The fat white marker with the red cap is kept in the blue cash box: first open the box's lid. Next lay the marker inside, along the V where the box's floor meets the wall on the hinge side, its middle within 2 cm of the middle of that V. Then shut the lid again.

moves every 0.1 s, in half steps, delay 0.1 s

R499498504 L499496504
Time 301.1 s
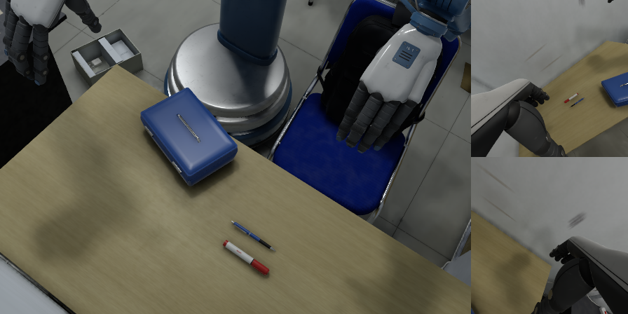C561 R427688409500600501444500417136t521485675i530648677m506649678r482650673l460647646e386666524 L578695386499600500557501582136t521515675i530352677m506351678r482350673l460353646e651706473

Lt500502500i500497499m500499500
Lt500512495i500483492m500492495r500496498l500499499
Lt498523488i500473482m500482488r500492495l499492495
Lt499530480i500471475m500475481r500474481l499484489
Lt500524480i500481480m500475480r500470478l497474478
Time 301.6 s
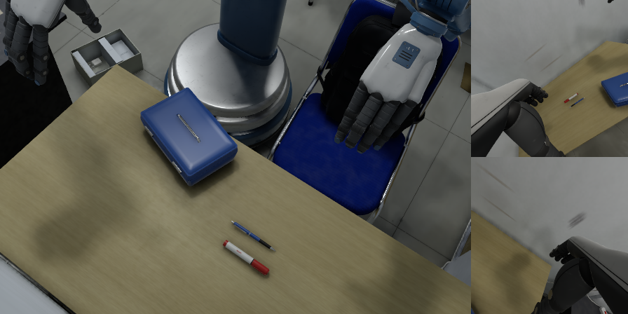C561 R427688409500600501444500417136t521485675i530648677m506649678r482650673l460647646e386666524 L578695386499600500557500582136t522523672i530342673m506346675r482348671l460354646e651706473

Li500492490m500487487r500476479l497476476
L499498504t501505493i500496494m500491490r500490488
Lt500502497r500496494
Ll498496494
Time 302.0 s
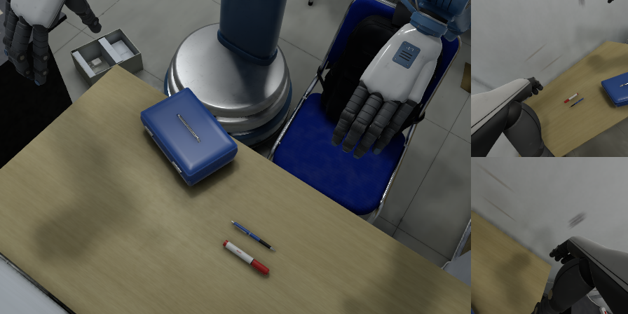C561 R427688409500600501443500417136t521485675i530648677m506649678r482650673l460647646e386666524 L578695386499600500557500582136t521552650i530318650m506319652r482315645l457325621e651706473

R505500505498500500500t500503501i500497501m500496500r500496500l500497501 L495502503
R513506508496500501500t500507501i500493501m500493500r500493500l500495503 L489508505501502504500l499497496
R527518512493498503500t500510501i500490501m500490500r500490500l500493504 L479520505505504507500
R542530516491498507500t500510500i500490500m500490500r500490500 L469532504508506511500
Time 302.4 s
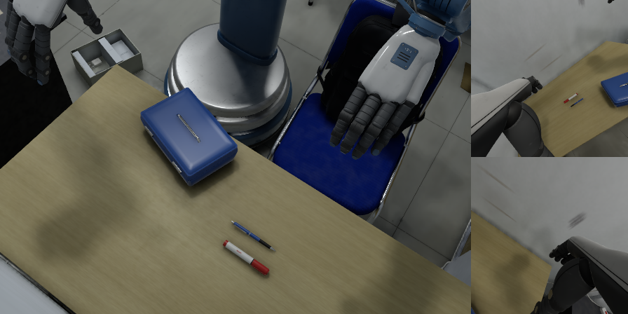C561 R428688409499600499443499418135t521488676i530644678m506645678r482645673l460644647e386666524 L577696386498600501557501582136t521553649i530316647m506315648r482314643l456323619e650707473

R560544521487498508500t500510500i500491500m500490500r500490500l501494503 L455550504512510516500
R575554525484496510500t500510500i500491500m500490500r500490500l501494503 L443568504517512521500
R581560528484496510500t500510500i500490500m500489500r500490500l500492503 L435578505519512525500
R581560528484496510500t500510500i500490500m500489500r500490500l500491503e516538490 L428580506518512527500
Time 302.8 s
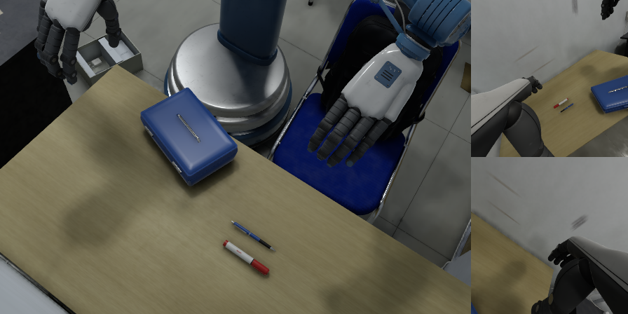C561 R440697412494599490445488417108t521502677i530631678m506632678r482632673l461636651e386673524 L568706387489599510563499578136t521553649i530316647m506315648r482314643l456320615e648712473

R581560528482496510500t500511500i500490500m500489500r500490500l500493502e520534487 L428580506518514527500
R585562528482496510500t500511500i500490500m500490500r500489500l500493501e529538482 L430578506518514527500
R589566529482496510500t500510500i500489500m500490500r500489500l500492501e535542479 L430580506518512527500
R589566529482496510500t500508500i500495500m500495500r500495500l500491500e540540477 L428580506518512527500
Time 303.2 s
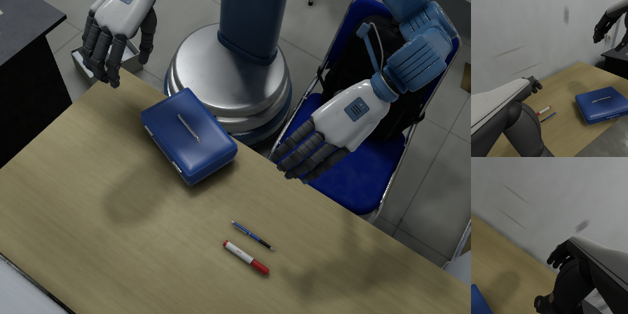C561 R456710417486596476449473419080t521515677i530617678m506617678r482618673l461625655e389681522 L553723388473593526571500571136t521553649i530316647m506315648r482314643l456320615e641723473

R587566531482496512500t500502500i500496500m500495500r500495500l500495500 L426584506518512527500
R587566529482496512500t500502500i500497500l500495500 L425586503518512527500
R587566529482496510500m500499500r500498500l500496500 L422588505518512527500
R587568529482496510500t500510499i500494499m500498499e563538473 L422586505518512527500
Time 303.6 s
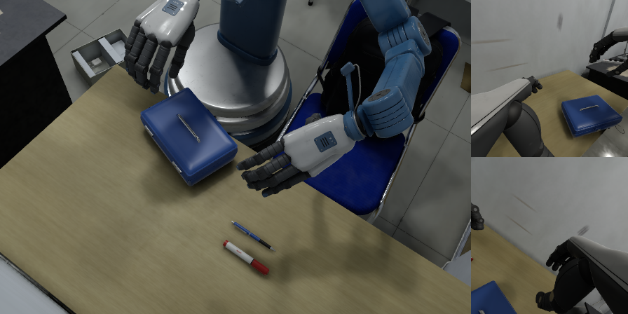C561 R475724421479590463454457422067t521522677i530610678m506610678r482610673l461616655e398689517 L537740389460582542577504564136t521553649i530316647m506315648r482314643l456320615e629736472

R587568529482496512500t500501500i500500499m500499500e570560478 L426584506519512525500
R587566529482496512500i500501500e578602491 L430580506517512523500
R587568529482496512500e582634508 L436578509513510520500
R585568528480496511500e584638522 L442576512512506518500
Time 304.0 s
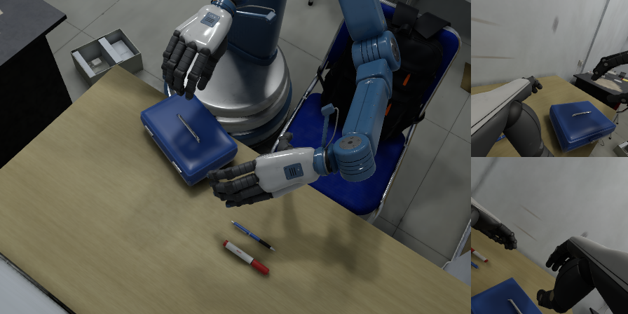C561 R493737426474583450460444428062t521525676i530608678m506609678r482610673l461613655e412703513 L521758391452566557582510557136t521553649i530316647m506315648r482314643l456320615e613748471

R579570527482496510500e582636534 L453576516508504511500
R568572522485496508500e574630547 L465572519505502507500
R548572515487498508500e561618555 L477562521
R529570508489498506500e546602559 L485548518500500500500
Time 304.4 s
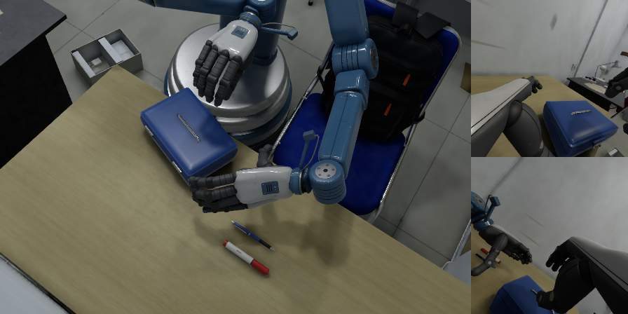C561 R509751431469574440466433434063t521524677i530609678m506609678r482610673l461613655e429730519 L511773394449557564583514554136t521553649i530316647m506315648r482314643l456320615e602755472

R510570499e531590563 L492532513498500500500
R491572493496498499500e521582568 L495520509
R481568489e513572564 L497510506
R481558491e512558556 L497502504
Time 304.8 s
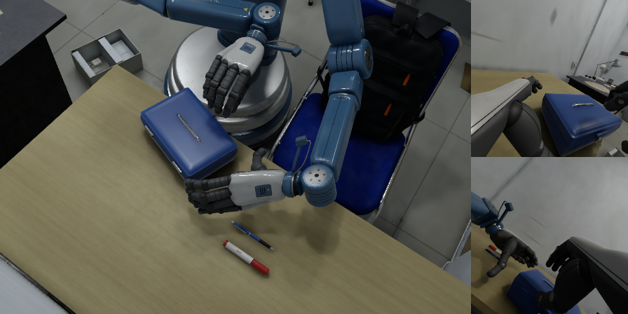C561 R513765430468570436469428438063t521524677i530609678m506609678r482610673l461613655e437749532 L509782396448557564583515554136t521553649i530316647m506315648r482314643l456320615e600758475

R485542494e512542542
R488528496e510528530
R490516499e506518517
Re503508508
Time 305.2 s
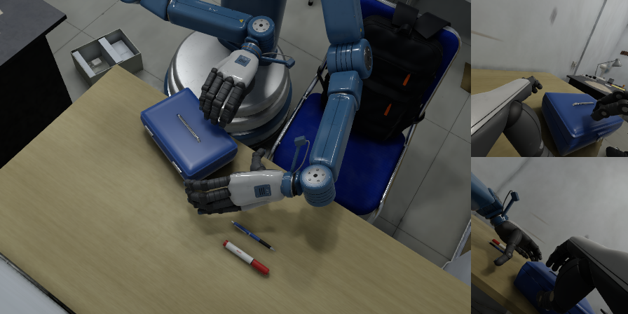C561 R511775429468570436469428438063t521524677i530609678m506609678r482610673l461613655e439759541 L509782396448557564583515554136t521553649i530316647m506315648r482314643l456320615e600759475

hold
hold
hold
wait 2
R497494504 L499494504
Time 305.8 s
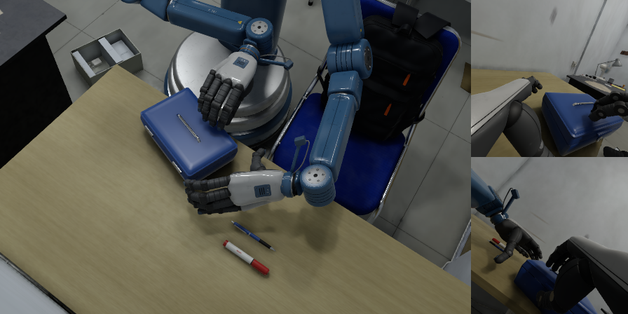C561 R510776429468570436469428438063t521524677i530609678m506609678r482610673l461613655e439760543 L509782396448557564583515554136t521553649i530316647m506315648r482314643l456320615e600759475

hold
L499494504
hold
hold
L497500508
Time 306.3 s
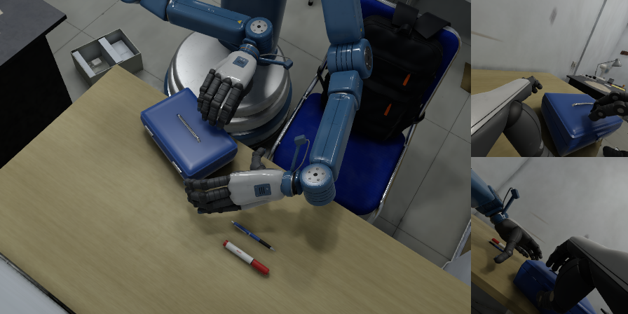C561 R510775429468570436469428438063t521524677i530609678m506609678r482610673l461613655e439760543 L508782396448557564583515554136t521553649i530316647m506315648r482314643l456320615e600759475

L494502513
L487506520
L484508524
L482508526500498500500
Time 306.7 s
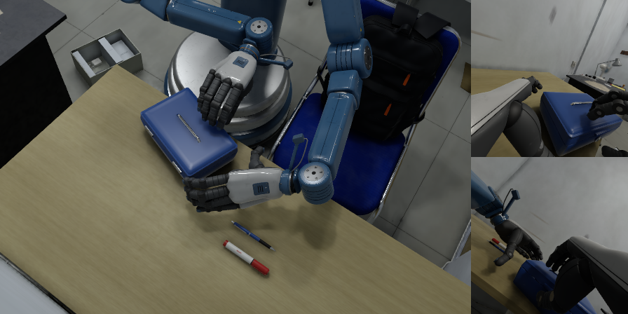C561 R510775429468570436469428438063t521524677i530609678m506609678r482610673l461613655e439760543 L507783398448557564583515554136t521553649i530316647m506315648r482314643l456320615e600760477

L484508524t500498501i500501502m500501502r500502502l501502503
L487506520t500494504i500505506m500505506r500506506l502505507
L490504515t500491506i500508509m500508509r500509509l503508509
L495500509t500491510i500510510m500510510r500510510l503509510
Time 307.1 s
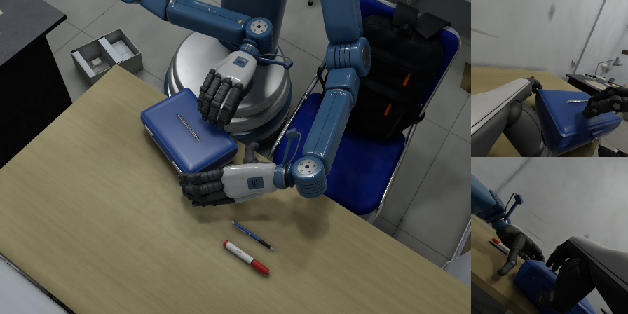C561 R510775429468570436469428438063t521524677i530609678m506609678r482610673l461613655e439760543 L504785403448557564583515555136t521550651i530317650m506317651r482316646l457323619e601762480

Lt500489510i500511510m500511510r500510510l502509509
Lt500489509i500500499m500501501r500511510l502508508
Lt501490506m500498497r500511509l501508508
Lr500511508l500508507
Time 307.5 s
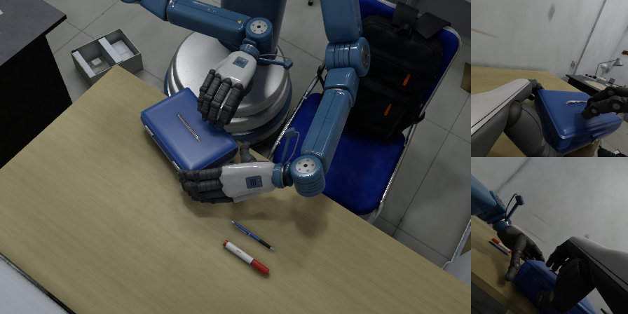C561 R510775429468570436469428438063t521524677i530609678m506609678r482610673l461613655e439760543 L503785403447557563582515555136t521537663i530324658m505326661r482330659l460335631e601763481

Lt500497502r500510507l500509507
Lt500498501r500500499l500509507
Lt500498501l500510507
Lt500497502l500509506
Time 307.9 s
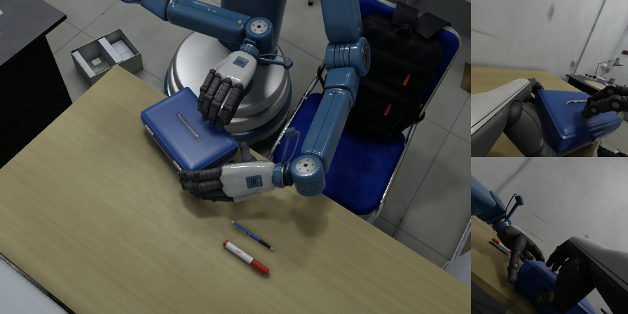C561 R510775429468570436469428438063t521524677i530609678m506609678r482610673l461613655e439760543 L503785403447557563582515555136t522529667i530322654m505323658r482337666l460346641e601763481

Lt500496503l500509505
Ll501508504
hold
R498500500
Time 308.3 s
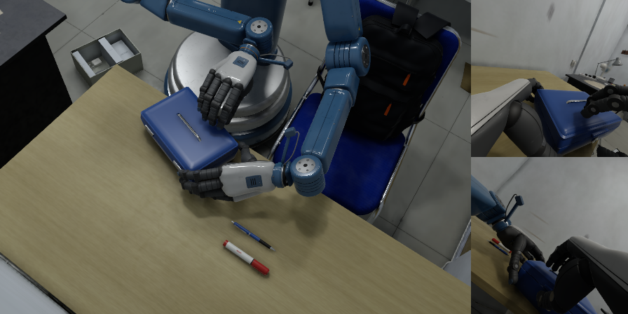C561 R510775429468570436469428438063t521524677i530609678m506609678r482610673l461613655e439760543 L503785404448557564583515555136t521526670i530322654m505323658r482335663l460357648e601763481

R494502497 Lt500498501
R491504495500498500500 Lt500495503
R489504492 Lt500494503
R489504490500498500500 Lt500493503
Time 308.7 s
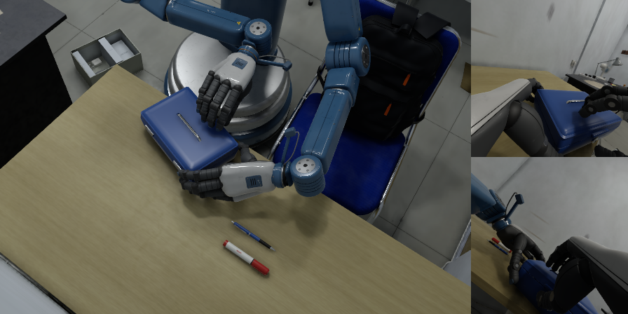C561 R509776428468570436469428438063t521524677i530609678m506609678r482610673l461613655e438760543 L503785404448557564583515555136t521522672i530322654m505323658r482335663l461360649e601763481

R491502493 Lt500492503l499491495
R491500495500498500500 Lt500491503
R490500497 Lt500498501m500501500r500497498l499489494
R491498495 Lt500494502i500503502m500503501r500492494l500479484
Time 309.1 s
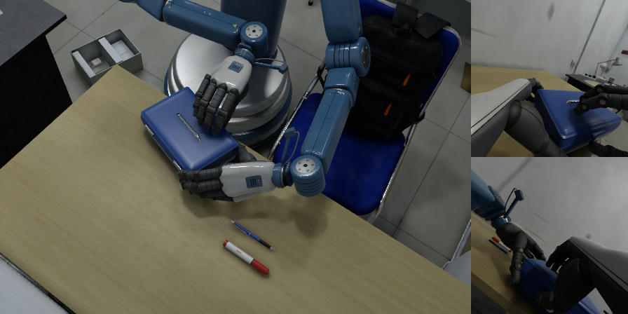C561 R507777426469570435470428437063t521524677i530609678m506609678r482610673l461613655e437760543 L504785404448557564583515554136t521515675i530322654m505323658r482335663l460353645e601763481

R491498495 Lt500482504i500508504m500505502
R490496497 Lt501467505i499513507m500507503
R490498499 Lt501466504i499513506m500508503r501500499
Rt499502500 Li499515507m500509503r501504501
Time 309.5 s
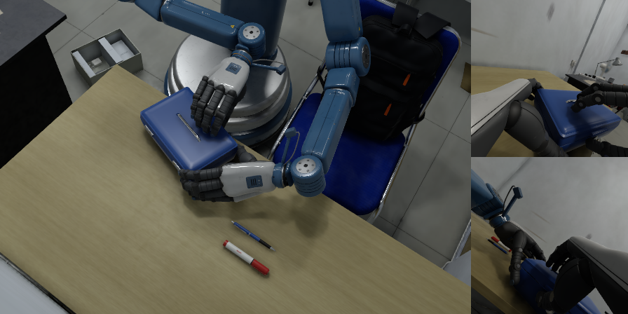C561 R506777424470570435470429437065t522522677i530609678m506609678r482610673l461613655e436759543 L504785404448557564583515554136t521510676i530324655m505325658r482327657l460333630e601763481

Lt501471504m501510503r500504502
Lm501511504
Rt498502500 Lt500472505i500516508
Rt498503500
R496498499 L501502504495500505500r500499499
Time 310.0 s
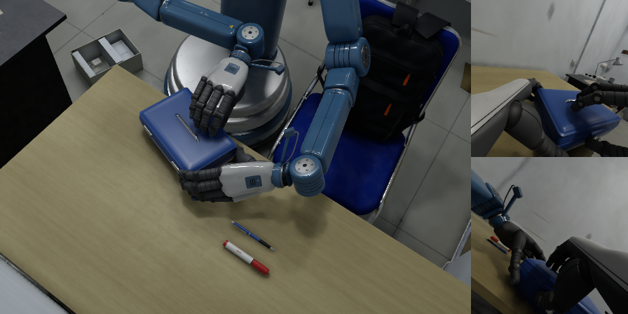C561 R505777424470570435470429437064t522523677i530609678m506609678r482610673l461613655e435759543 L503785404448557564583514555136t521508675i530323655m505324658r482332659l460332630e601763481

R494488497e495490491 L503504505493500509500
R491450495e489480480 L503504507
R487414492e486474474 L503504507t496472505r500501501
R491426495t498509499
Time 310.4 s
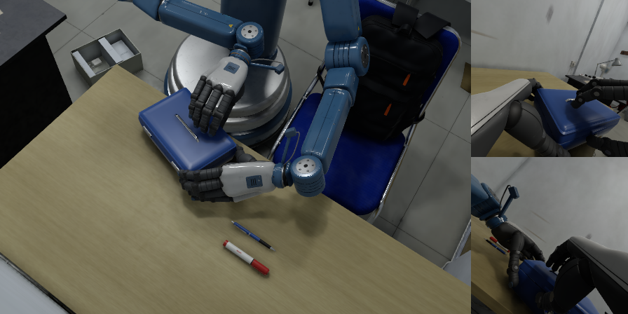C561 R504774423470570435470429437069t522518677i530609678m506609678r482610673l461613655e434758541 L503786404447557563582517554136t525508676i529322654m504324658r482331658l460332630e600763482

R496460499t498515499 Lt492472504
Rt499515498 Li502520510m502509503r500499499
Rt499515498
Rt499515498 Lt490472504
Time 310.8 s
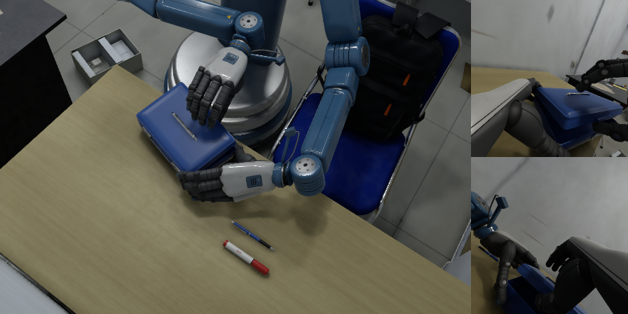C561 R503766423470570436470429437069t521518677i530609678m506609678r482610673l461613655e433756539 L503786404447557562582516555136t525508675i529318652m505324658r482332659l460332630e601763482

Rt500514499 L500496502500500500500r500501501
Rt500514499 Lt490473504m502509503
Li501524512
Rt500512499 Lt496473505r500499499
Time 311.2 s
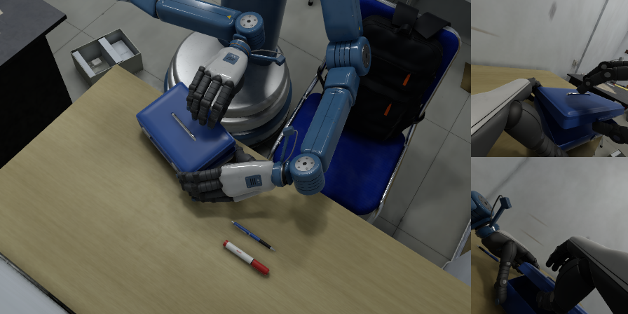C561 R504766423469570435470429437064t521524676i530609678m506609678r482610673l461613655e433756539 L503786403447557563582513556136t520508675i530318652m506324658r482332659l460332630e601763482

hold
Rt500511499 L503502507495504505500t498486505i501511507m500504502r500499500
L505502507493504509500t500499500i500499500m500499500r500501501
Rt501510499 L505502509t497499499i500499499m500499499r500501500
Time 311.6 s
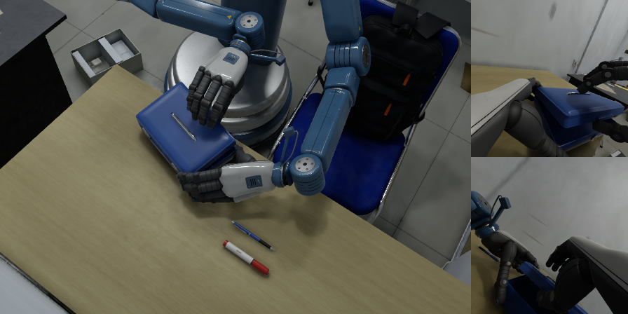C561 R504766423469570436470429437062t521525676i530609678m506609678r482610673l461613655e433756539 L503786403447557563582514556136t521510676i530318651m506324658r482331659l460332630e601763481

Rt501508499 Lt500501499r500500499l500499499
L501496504497502504500t500502499i501502500m500499498r500498498l500498498
Rt500503500 L499494504i501501500m500498498r500497498l499498498
Rt500502500 L499494504500502500500t500505494i502498497m500495495r500494495l499495495
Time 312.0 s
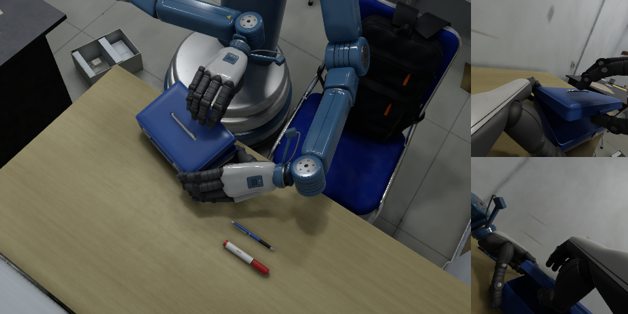C561 R503765423469570435470428437057t521530676i530609678m506609678r482610673l461613655e433756539 L504786404446557563582517555136t520511674i529315648m506323656r482330657l459331628e601764482

Rt501500500 L499494504t500524486i502499497m500493492r500488489l497491489
R498494502t500501500r500496500l500496500 L500494502t500532482m500494494r500488489l497491489
R494490501500502500500t500499500i500497500m500498500r500497500l500497500 L498494500500500500500t502528484i500501500r500491491l498493491
R488478498505504497500m500497500l500497500 L500492498500500498500t506515488i500501501
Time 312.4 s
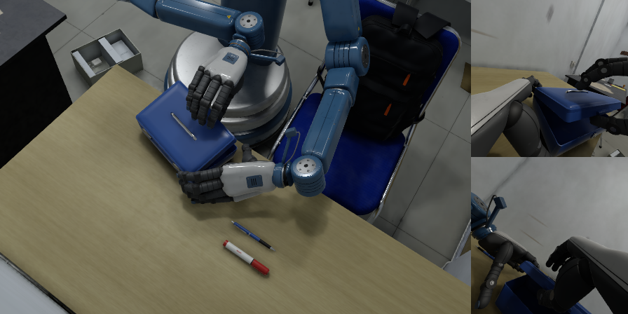C561 R503765422469570435470428437060t522528676i530609678m506609678r482608673l461610655e433755539 L504786404447557563582516554136t517540660i531314645m506315648r482317646l456322618e601763482

R483464493511508495500t499500500i500495500m500495500r500496500l500496500 L505490495t502508493i499501502r500498498
R472448484515512492500t499500500i500495500m500495500r500495500l500495500e507468465 L512484486500500498500t500505496
R465434477520516489500i500495500m500495500r500495500l500495500e499438439 L522476473
R458430472524520485500t499501500i500495500m500495500r500495500l500495500e492416426 L532466460498500500500t500495504m500503504r500503504l501504505
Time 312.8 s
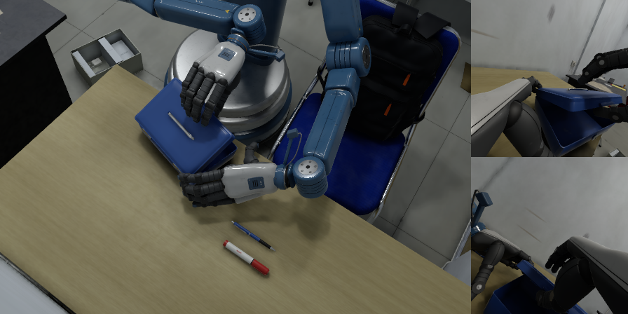C561 R499758420469576443462435434057t522524677i530602678m506603678r482603673l461605655e434753536 L505784401448557564583515554136t521551650i530314647m506315648r482315643l456320615e601762480

R456436469527520484500i500495500m500495500r500495500l500495500e490408426 L537456453494502499500t500491508m500507507r500507508l502507508
R454446467525518483500i500495500m500495500r500495500l500496500e487408436 L539446451488506500500t500488511m500510510r500509510l503508510
R450454467525518481500t499507500i500499500m500500499r500495500l500496500e486410443 L537438453480512501500t500490509m500511510r500510510l503507508
R446464466525516481500t500516498i500496499m500499499r500497500e484418455 L533440456474514500500t500491506m500511510r500511510l502507508
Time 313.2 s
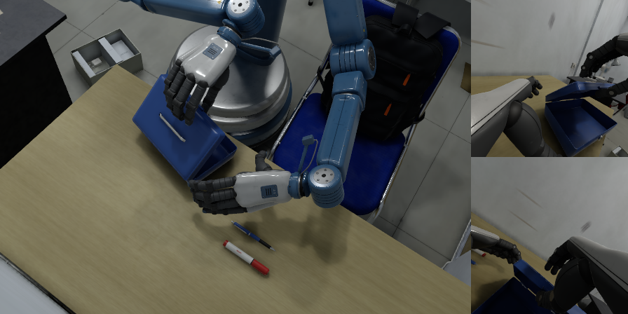C561 R489747414472588462446453430051t522524677i530596678m506596678r482597673l461600655e431735522 L513775391449560562584518551136t521541660i530315647m506324658r482323652l458328625e601756472

R448472468523514481500t501527494i500491497m500497498e485430465 L524452457470516500500t500491505m500510509r500511509l501508508
R448482468518510486500t502533491i500485496m500493498e480434473 L518470460468518499500t500493504m500510509r500511508l501509508
R448486466509506491500t502523493e471432476 L511486463468518499500m500511508r500510508l501510508
R450488467505504497500t498487504i500508502m500504502r500503500l500503500e466432481 L509496465468516499500m500511507r500511507l500510508
